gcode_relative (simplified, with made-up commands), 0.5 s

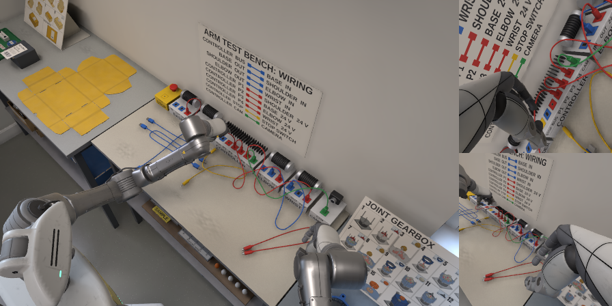R 564 -330 1123, -12 32 -94, 93 37 0, 12, tips 15 31 134, 17 71 135, 7 47 80, -11 43 71. L 773 220 946, 16 35 -92, -96 29 -6, 11, tips 17 -32 122, 18 -70 124, 7 -47 80, -11 -43 71. Base. Camera 132 -455 2058, 44 42 -79, 69 -73 0

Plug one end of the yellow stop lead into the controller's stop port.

T1 G91 G1 X0.0 Y0.0 Z0.0 A0.0 B0.0 C0.0 S11.9
T2 G91 G1 X-4.6 Y9.2 Z-6.1 A-6.5 B2.5 C14.6 S10.7
